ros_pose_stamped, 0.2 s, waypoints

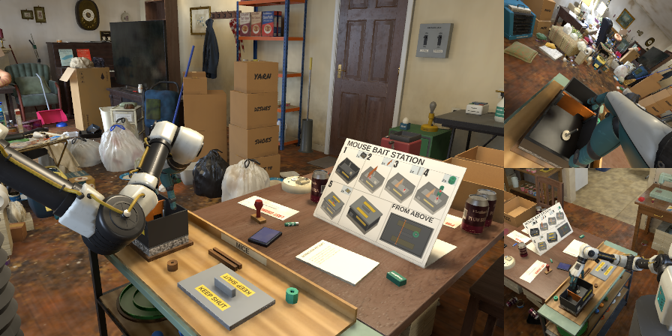R 490 -342 155, 4 7 -100, 57 82 8, 96, tips 15 -12 123, 24 106 124, 6 101 126, -10 40 66, -22 39 60. Base. Camera -477 -827 600, 93 21 -32, 23 -97 1
pose: {position: {x: 0.4896, y: -0.3416, z: 0.1547}, orientation: {x: 0.300, y: 0.953, z: 0.040, w: 0.009}}
gripper: {position: 0.0960}
thumb: {thumb_x: 0.0150, thumb_y: -0.0116, thumb_z: 0.1229}
index: {index_x: 0.0237, index_y: 0.1059, index_z: 0.1242}
middle: {middle_x: 0.0058, middle_y: 0.1014, middle_z: 0.1255}
ring: {ring_x: -0.0103, ring_y: 0.0404, ring_z: 0.0661}
little: {little_x: -0.0217, little_y: 0.0391, little_z: 0.0597}
base: {forward: 0.0000, left: 0.0000, turn_left: 0.000}

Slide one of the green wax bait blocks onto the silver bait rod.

pose: {position: {x: 0.4897, y: -0.3414, z: 0.1541}, orientation: {x: 0.300, y: 0.953, z: 0.038, w: 0.008}}
thumb: {thumb_x: 0.0149, thumb_y: -0.0125, thumb_z: 0.1235}
index: {index_x: 0.0242, index_y: 0.1057, index_z: 0.1246}
middle: {middle_x: 0.0060, middle_y: 0.1059, middle_z: 0.1249}
little: {little_x: -0.0214, little_y: 0.0391, little_z: 0.0599}
base: {forward: -0.0001, left: -0.0001, turn_left: 0.000}
